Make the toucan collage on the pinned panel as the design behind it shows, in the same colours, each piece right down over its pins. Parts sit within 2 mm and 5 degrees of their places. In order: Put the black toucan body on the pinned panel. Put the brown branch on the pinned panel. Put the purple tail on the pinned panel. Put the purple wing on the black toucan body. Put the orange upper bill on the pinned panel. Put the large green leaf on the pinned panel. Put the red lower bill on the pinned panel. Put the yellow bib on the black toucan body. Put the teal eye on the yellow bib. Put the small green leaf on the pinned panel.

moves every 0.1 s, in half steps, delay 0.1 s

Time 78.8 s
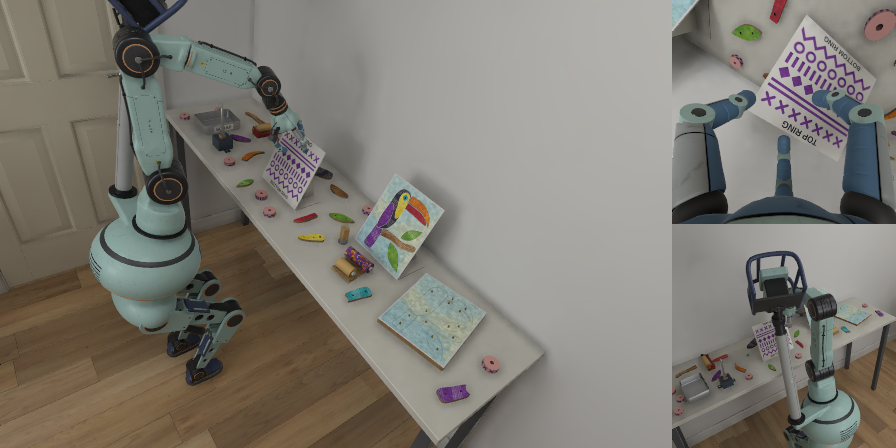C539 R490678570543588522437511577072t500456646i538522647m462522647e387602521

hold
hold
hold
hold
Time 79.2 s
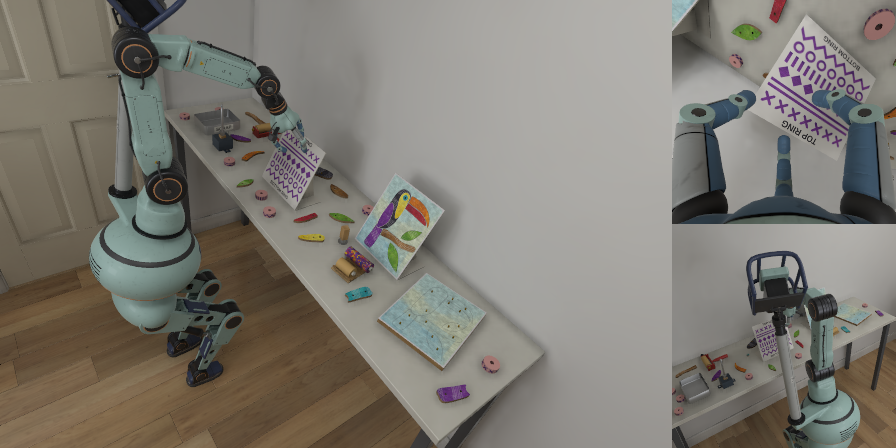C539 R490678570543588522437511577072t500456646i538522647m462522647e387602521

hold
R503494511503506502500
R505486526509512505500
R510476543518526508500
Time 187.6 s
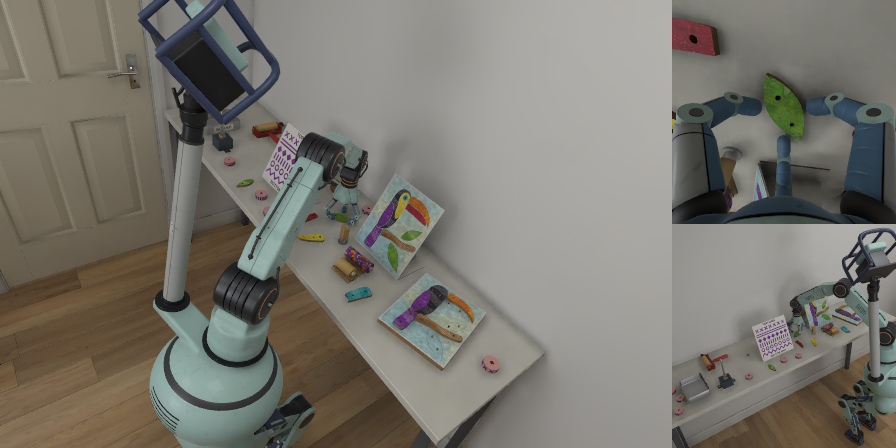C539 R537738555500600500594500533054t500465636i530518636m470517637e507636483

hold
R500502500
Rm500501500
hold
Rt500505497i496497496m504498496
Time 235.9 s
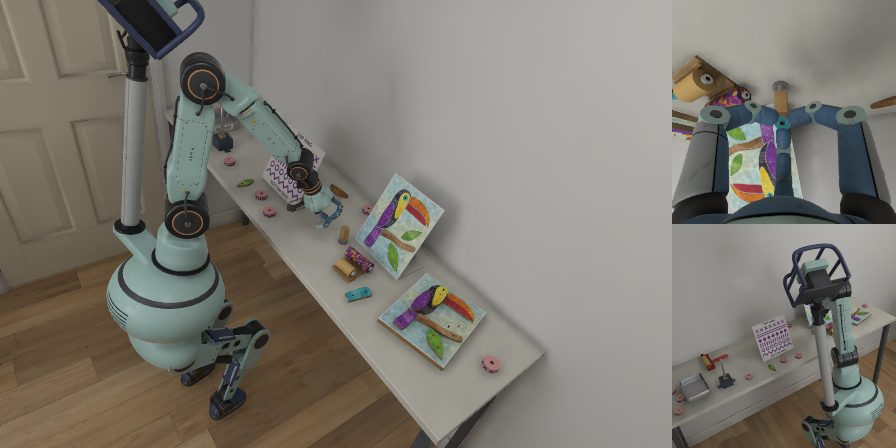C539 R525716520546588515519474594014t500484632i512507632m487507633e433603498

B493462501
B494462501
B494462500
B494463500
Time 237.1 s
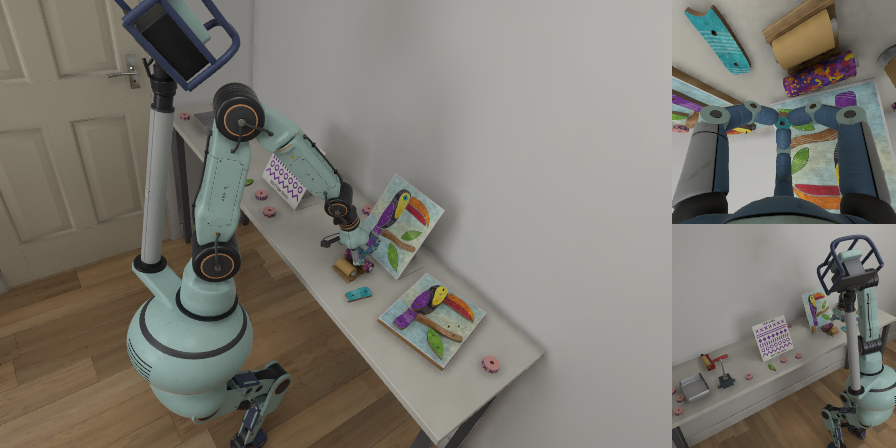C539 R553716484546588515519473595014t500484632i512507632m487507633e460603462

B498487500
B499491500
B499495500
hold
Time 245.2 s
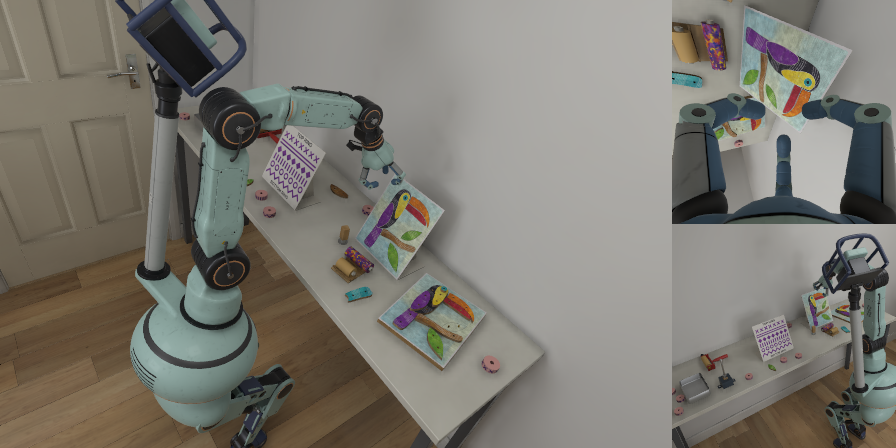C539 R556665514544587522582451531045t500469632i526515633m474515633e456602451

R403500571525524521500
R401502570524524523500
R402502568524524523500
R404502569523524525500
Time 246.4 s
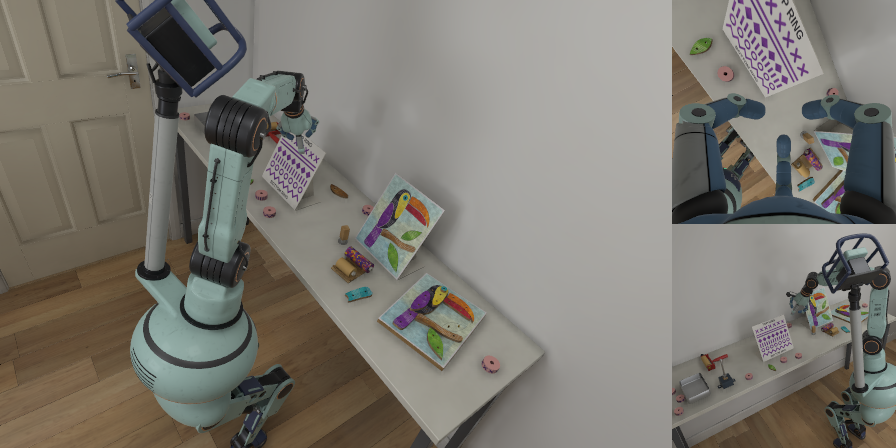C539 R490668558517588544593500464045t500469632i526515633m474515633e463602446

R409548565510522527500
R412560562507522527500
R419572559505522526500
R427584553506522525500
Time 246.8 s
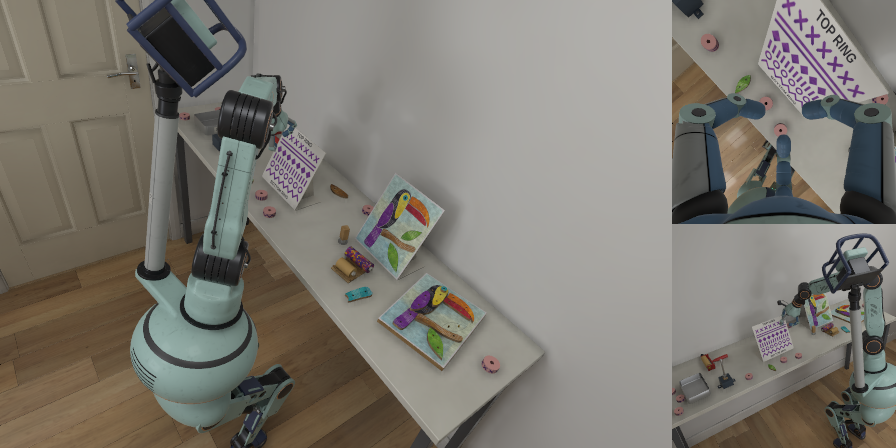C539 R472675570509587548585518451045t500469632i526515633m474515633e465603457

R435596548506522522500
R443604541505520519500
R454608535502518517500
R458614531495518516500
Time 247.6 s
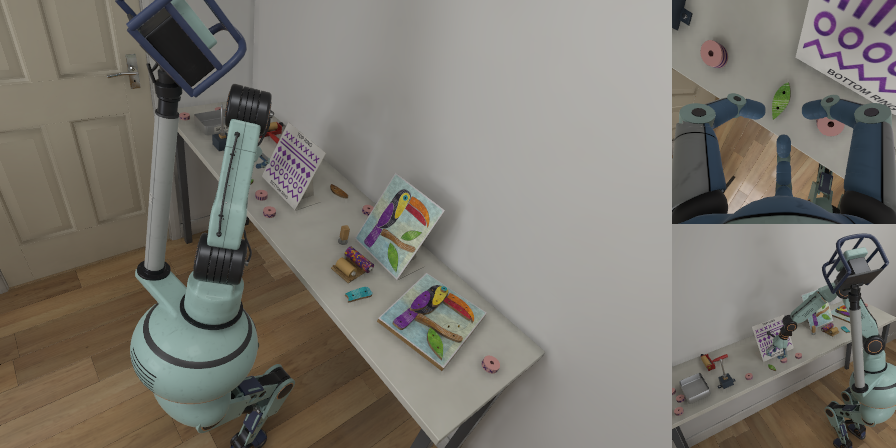C539 R447720588499593537558531424045t500469632i526515633m474515633e461616492

R487556511452506499500
R493538505469504501500
R496522502484502500500
R500510500
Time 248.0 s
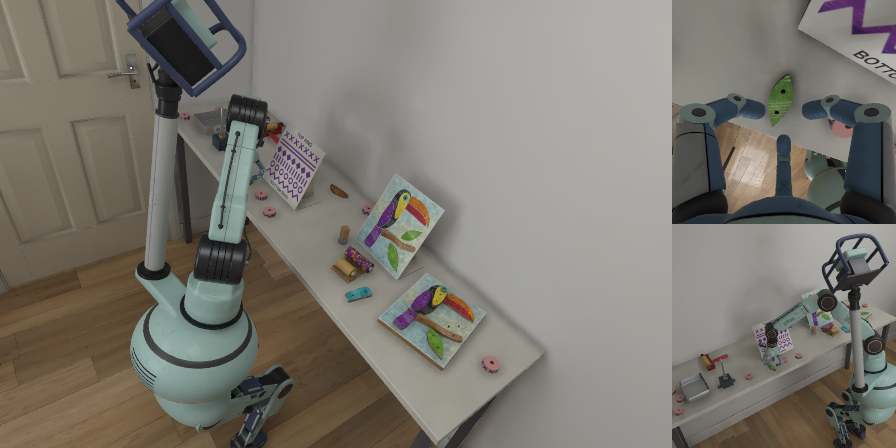C539 R444733590500600502553502415045t500469632i526515633m474515633e457631512

hold
hold
hold
hold
R497504501
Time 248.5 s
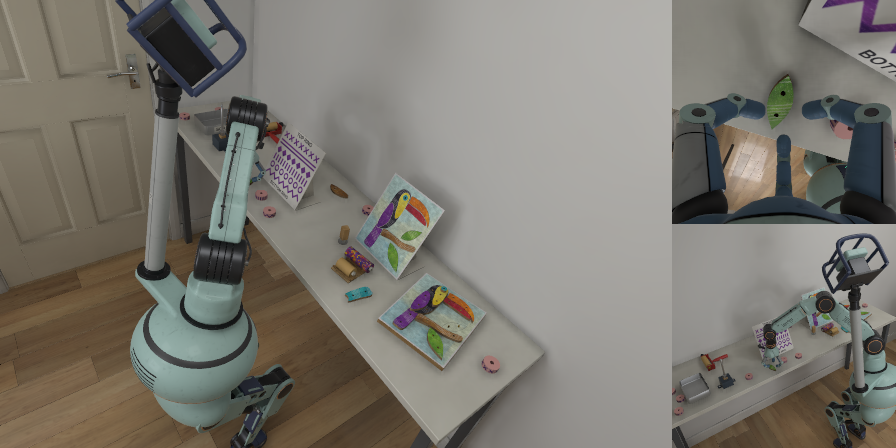C539 R444735589500600500553500415045t500469632i526515633m474515633e457633513

R496512502500498500500
R494514503
R494514503
R497514501
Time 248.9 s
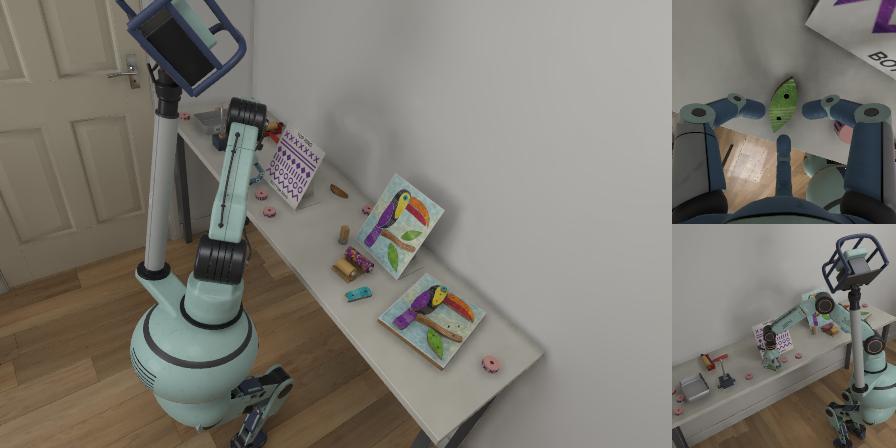C539 R443737590500600500554500416045t500469632i526515633m474515633e456634514

R498512499
R500510500
R500508500
hold
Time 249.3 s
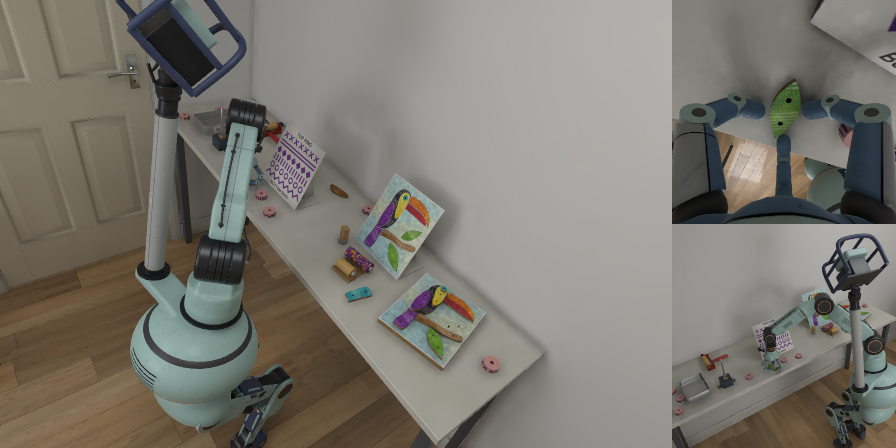C539 R443740590500600500554500416045t500469632i526515633m474515633e456635515

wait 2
Rt500503500i495498500m505498500
hold
Rt500504500i496497500m505497500
Rt500505500i496497500m505497500
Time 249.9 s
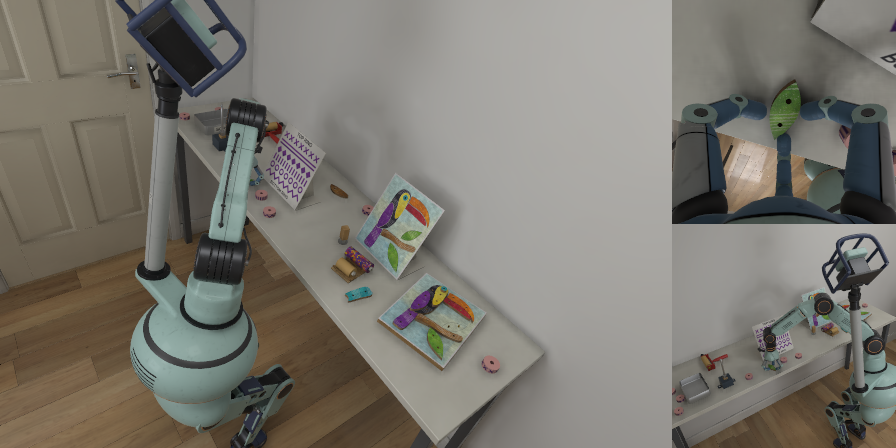C539 R443740590500600500554500416039t500471632i523514633m477514633e456635515

Ri496497500m505497500
Rt500501500i498499500m505497500
Ri497498498m502498498
Rt500503498i495497496m504497496
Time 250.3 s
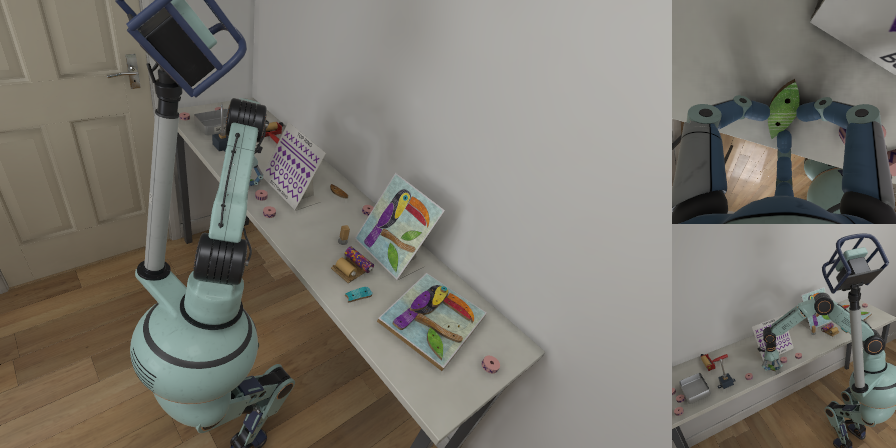C539 R443740590500600500554500416032t500474633i521512633m480512634e456635515

R502492497503498499500
R506478494507498500500t500505498i495496498
R517462482522496501500i497495499m502498500
R535448467544492500500
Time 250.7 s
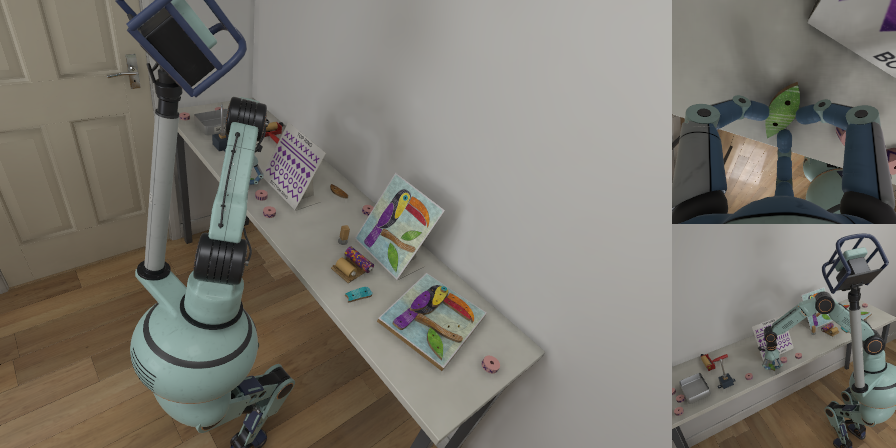C539 R443738589500600502555502416030t500474633i518513632m483510631e456633513

R553444450556488496500
R566450439560484489500i498494497
R569462434548480486500
R575468428525476482500
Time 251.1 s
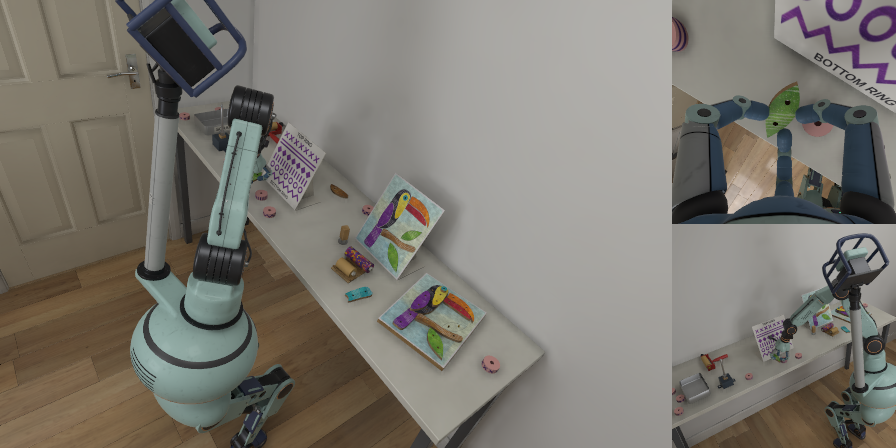C539 R455726581502592540562530428029t500474633i518512633m483510632e463614489

R583474426502476476500
R588480424496476472500t500505497i498494498m500498500
R588486424491474472500
R591488424488472470500
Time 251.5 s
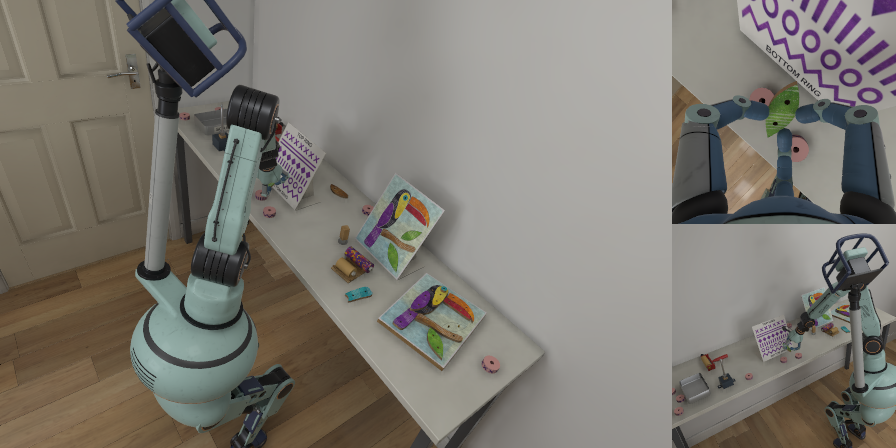C539 R470720567506586550577528442029t500473633i519512633m484510632e467607470

R590492425488472470500
R591494424486470469500
R591494424484468468500
R593496425481468468500
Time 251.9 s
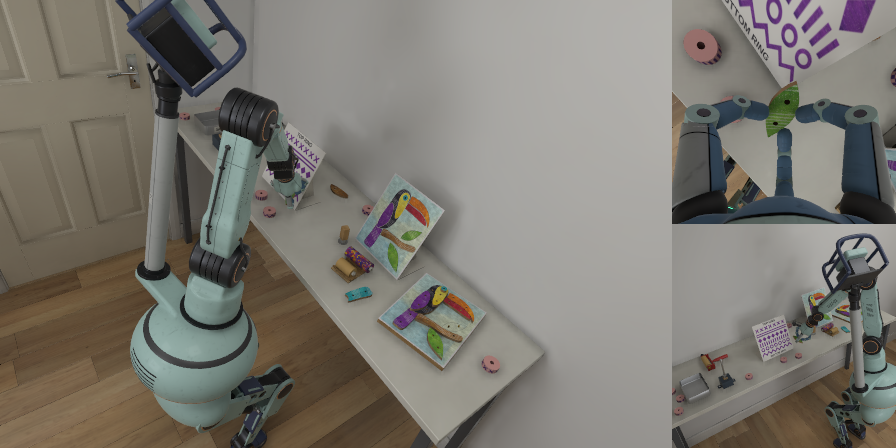C539 R493718548517587546593502462030t500473633i519512633m483510633e466604459

R593498425480468470500
R593498425479466469500
R593498425476464470500t500506497m499497500
R594498423475464471500
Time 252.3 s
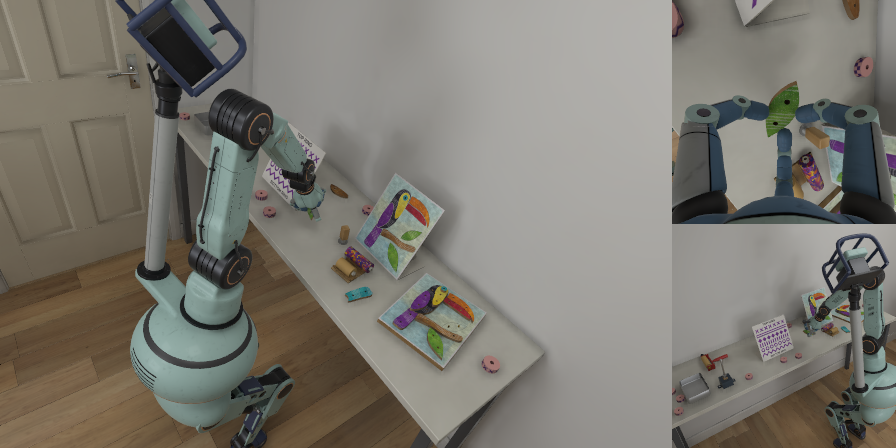C539 R513717532527588540596476488030t500473633i519512633m483510633e463603453

R594500423474466473500
R595500421472464472500
R594500423471464474500
R594502423469464477500
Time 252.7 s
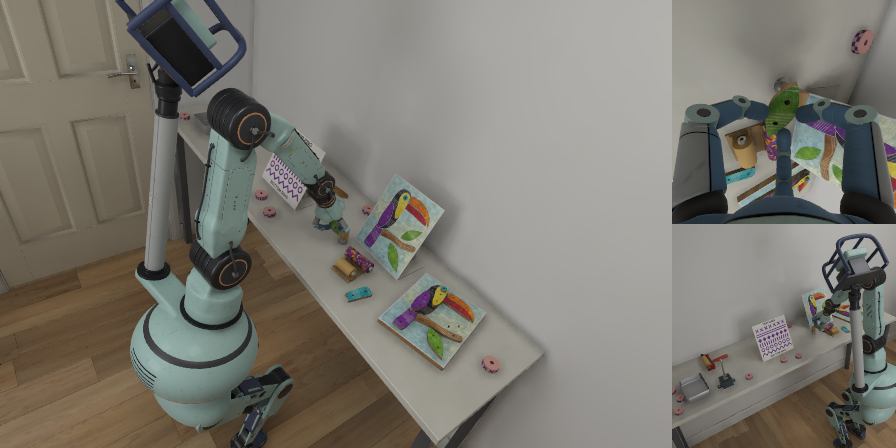C539 R533717515536588533588457520030t500473633i519512633m483510633e462603454

R594502423470466480500
R594502423470466480500
R597504422469464482500
R593504425470466485500
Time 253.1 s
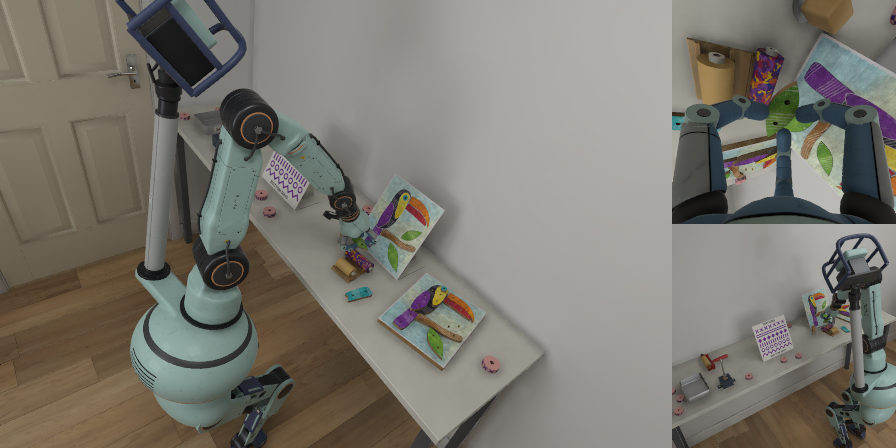C539 R553717499542587524570452552030t500473633i519512633m483510633e467604458

R594504423470468485500
R594506423470468485500
R594506423470468487500
R593508425471470490500
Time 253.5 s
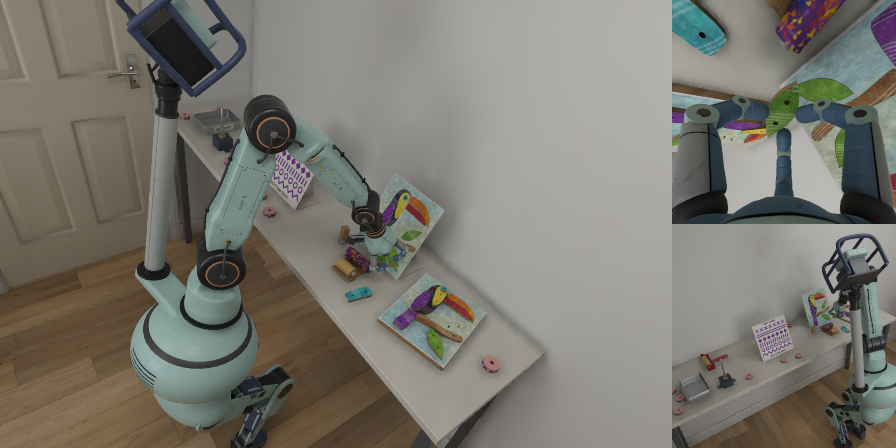C539 R571717484547587517551458575030t500473633i519512633m483510633e479607460

R596510424471472490500
R595512426473474491500
R595514426474476496500
R592518426476476505500
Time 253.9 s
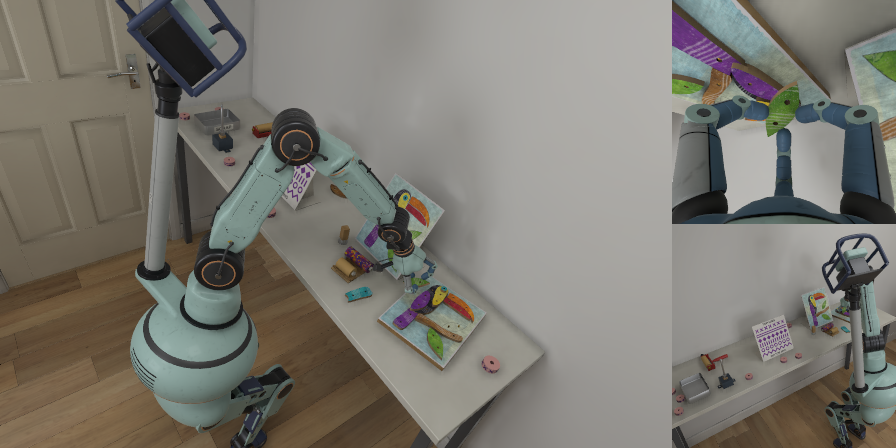C539 R594719465551586508527475593030t500473633i519512633m483510633e493612459

R589522432479478520500
R581524441486482540500
R569526450489486554500
R557530459492490553500
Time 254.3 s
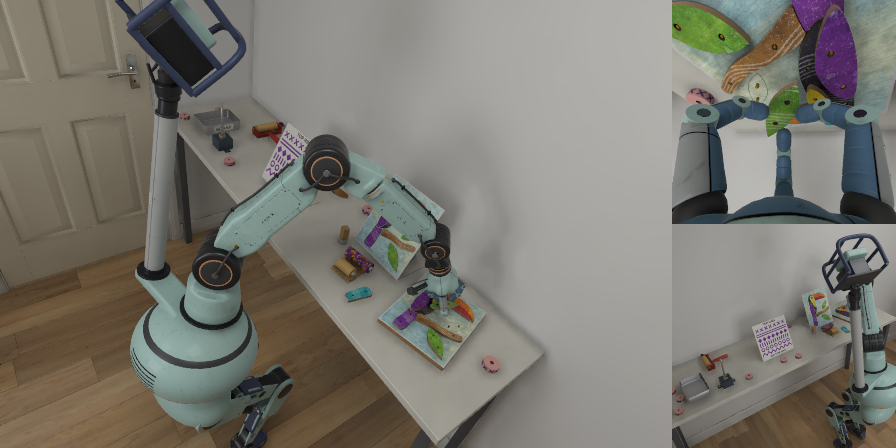C539 R612723450535593503513492599030t500473633i519512633m483510633e513625454

R544532468496492546500
R525526482499496530500
R511518493501498514500
R503508499501498505500
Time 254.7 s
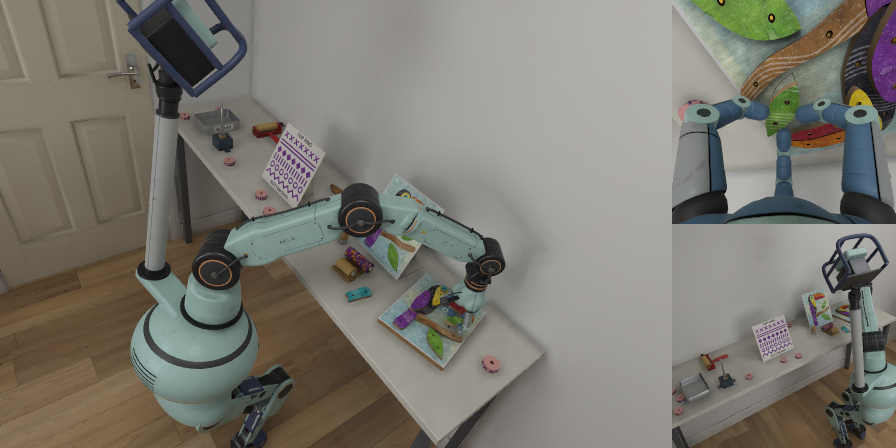C539 R620729443504600500508500600030t500473633i519512633m483510633e534649448

hold
hold
hold
hold
R501502503501498498500
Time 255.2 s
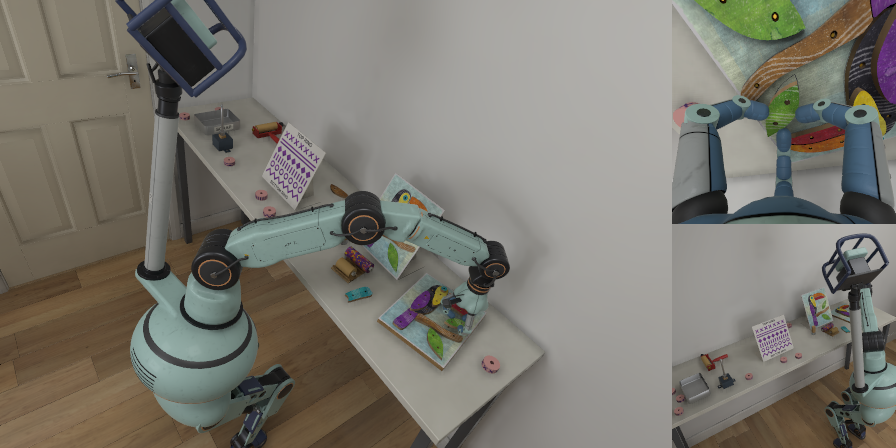C539 R621731442500600500507500600030t500473633i519512633m483510633e536652447

R498502503502494497500
R497502505501490494500
R497504505501488494500
R497506505503488495500
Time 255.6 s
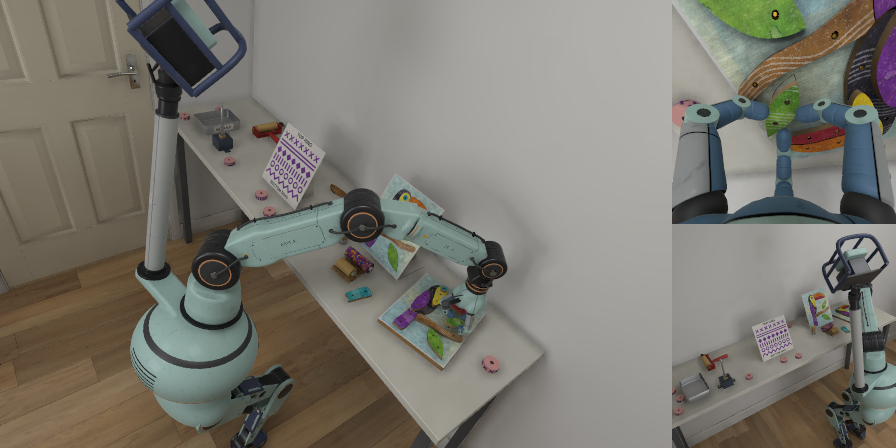C539 R621731443503600501503499600030t500473633i519512633m483510633e535650447

R498504503503490495500
R499504502502492497500
R499506502
R500508500
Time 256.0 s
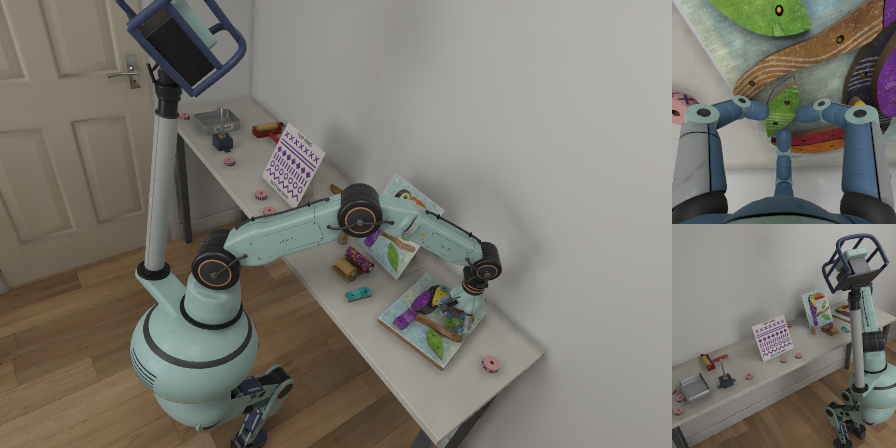C539 R620732444506600503495497600030t500473633i519512633m483510633e533647448

R500508500
R500508500
R500512500
R500512500
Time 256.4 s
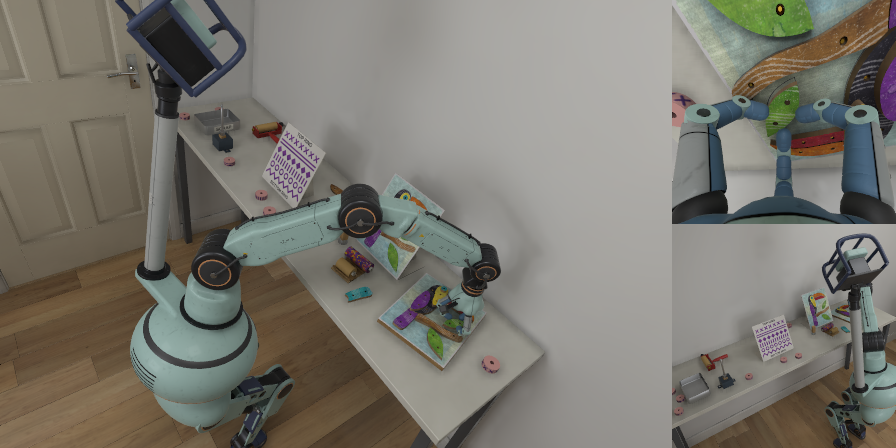C539 R620734444506600503495497600030t500473633i519512633m483510633e533647448

R500512500500500500500
R499504502
hold
Rt500506497i498495498m501498498
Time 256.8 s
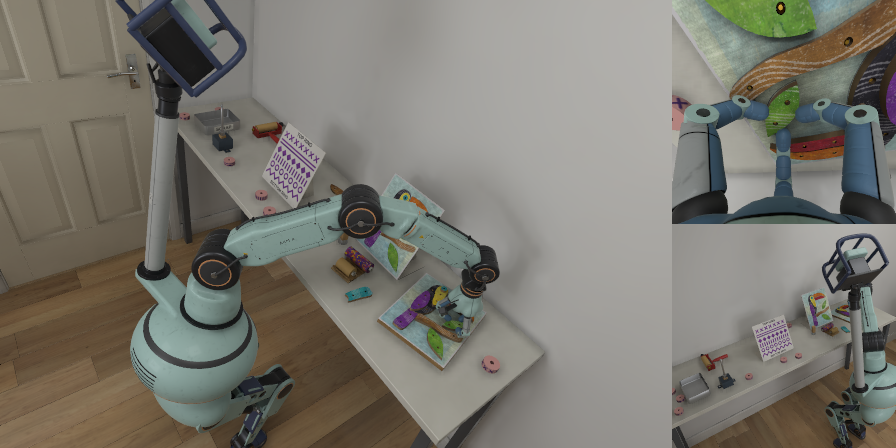C539 R620735444506600503495497600030t500473633i519512633m482509633e534648448

Rt500503498i499498499m500499499
R500498500t500499500i501500500m499500500
Rt500497500i502501500m498501500
R500496500t500495500i504502500m496503500
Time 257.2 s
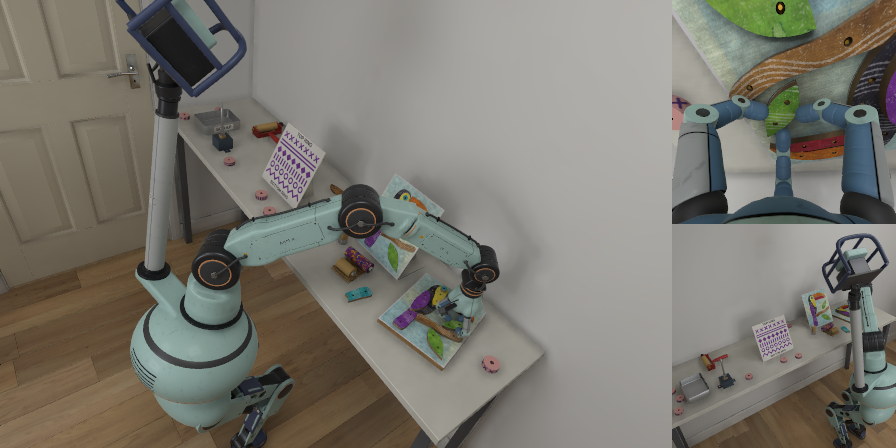C539 R620735444506600503495497600031t500473633i519512633m482509633e534648448

R500496500t500494500i507504500m492505500
R500496500t500498500m493505500
R500488500501500498500t500501500i504502500
R497476501500500496500
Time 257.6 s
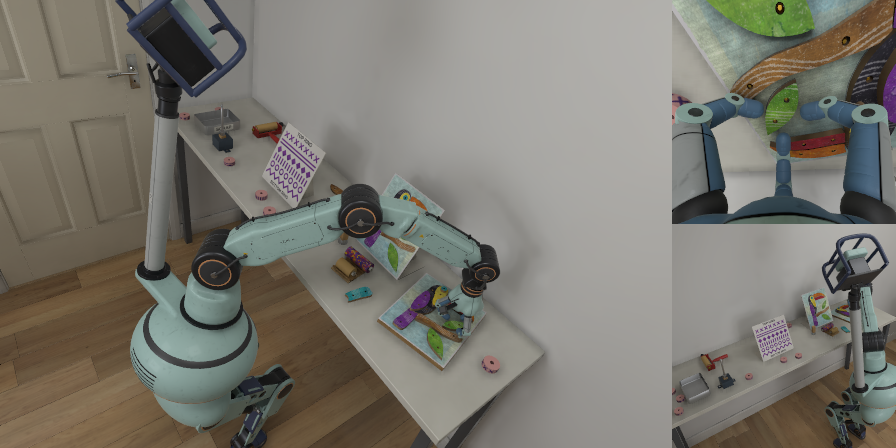C539 R620734444506600503495497600042t500467633i524514633m476513633e533648448

R488460500500500484500
R474444501499500467500
R458434501498502452500
R445434503498502443500
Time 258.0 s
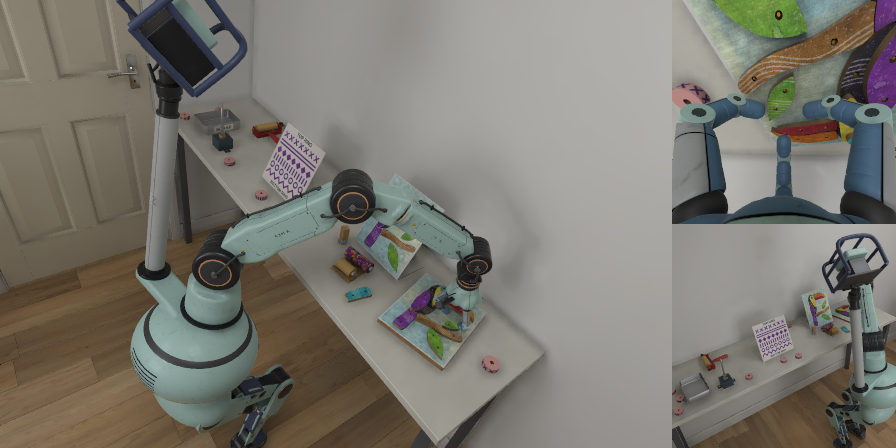C539 R618726444520598504494498600046t500469633i526516633m473515633e524635449

R436432499498500452500
R429428498497502470500
R431430499496502486500
R434432501
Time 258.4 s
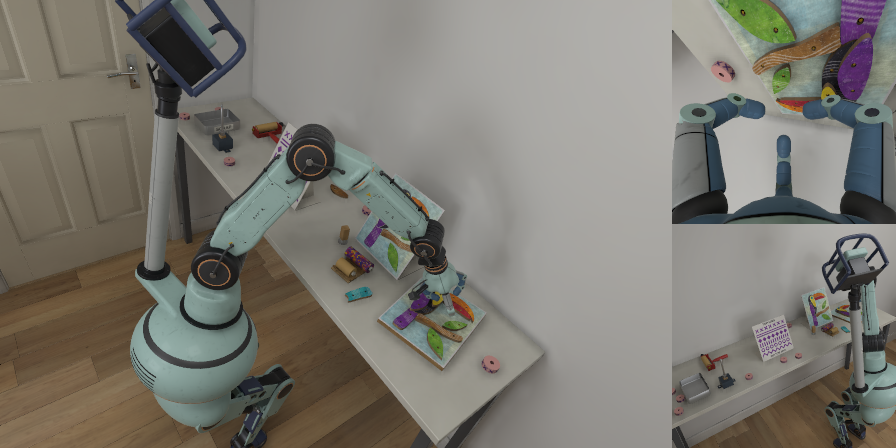C539 R606710444551586502495501600046t500469633i526516633m473515633e499614453

R444440500498500503500
R453450500
R468464500
R479478500
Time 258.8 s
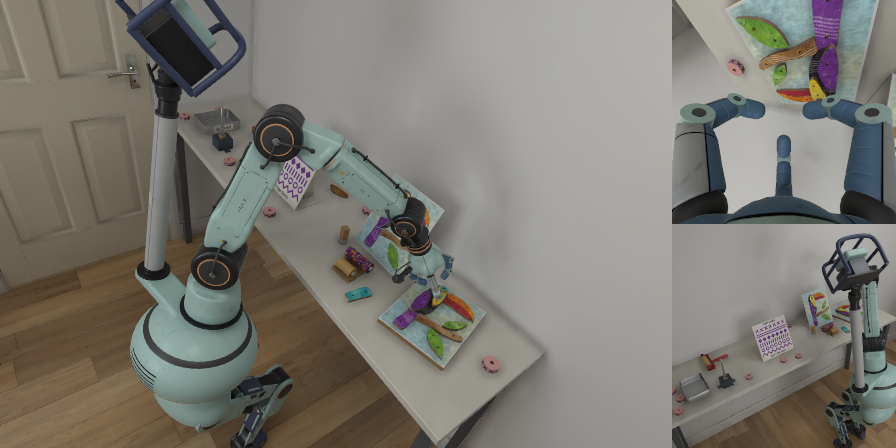C539 R593697444552585500495502600046t500469633i526516633m473515633e482607455

R491492499
R497498501
hold
hold
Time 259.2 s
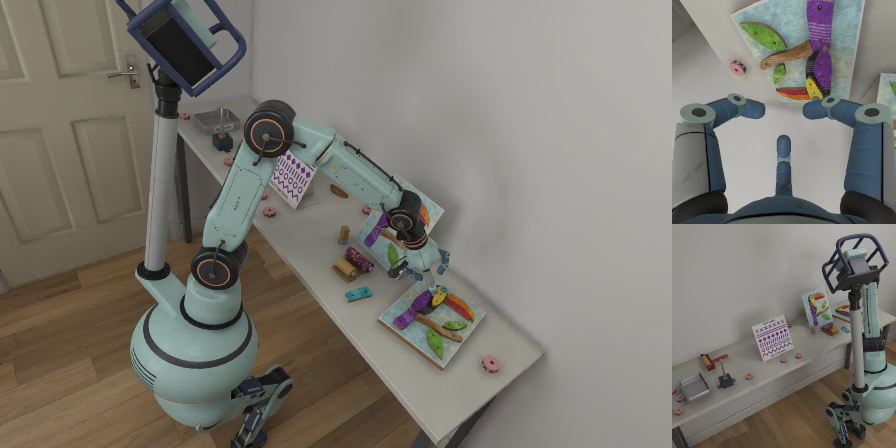C539 R591694444552585500495502600046t500469633i526516633m473515633e479606455

hold
hold
hold
hold
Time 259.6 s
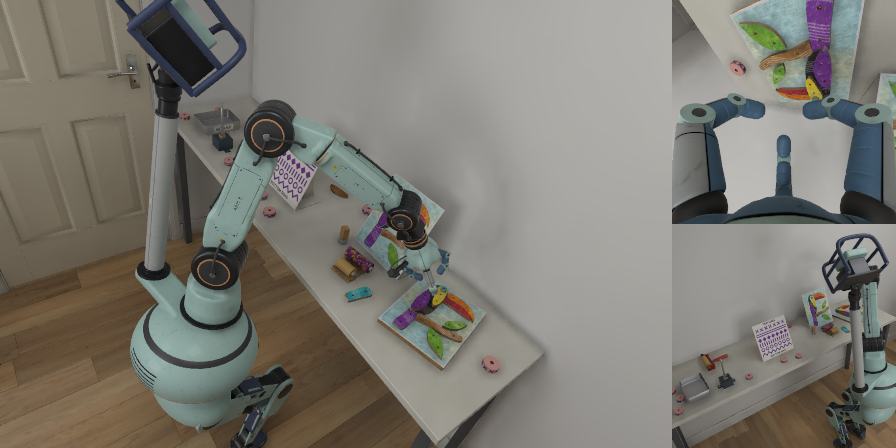C539 R591694444552586500495502600046t500469633i526516633m473515633e479606455

hold
hold
hold
hold
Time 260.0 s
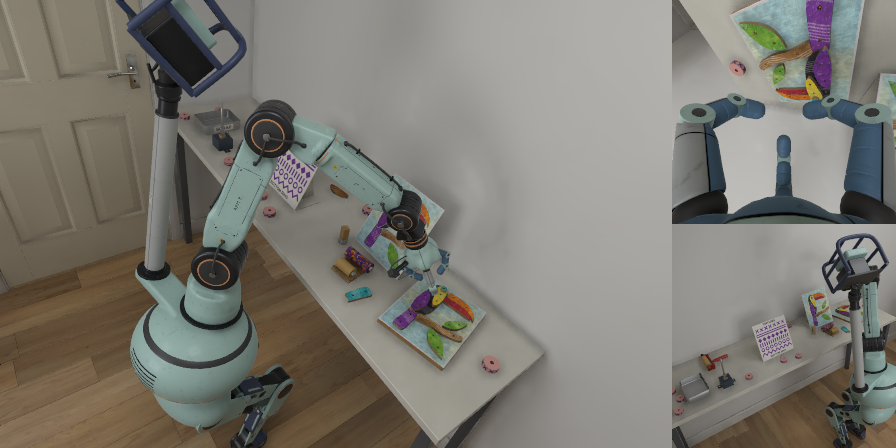C539 R591694444552586500495502600046t500469633i526516633m473515633e479606455

done
